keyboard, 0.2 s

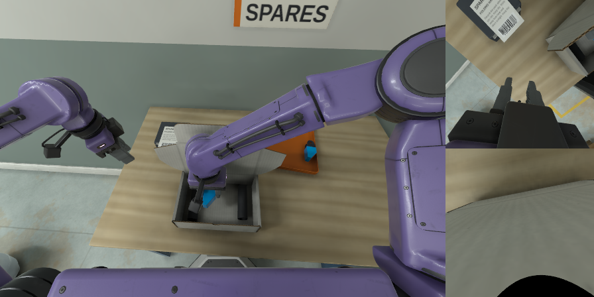R -38 525 210, 1 100 0, 100 -1 -6, 39. L -276 422 283, 15 98 9, 53 0 -85, 30. Base. Head 0 54. Camera 602, 0 81 58, 100 0 0

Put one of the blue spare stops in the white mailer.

R> a1 f24 x10
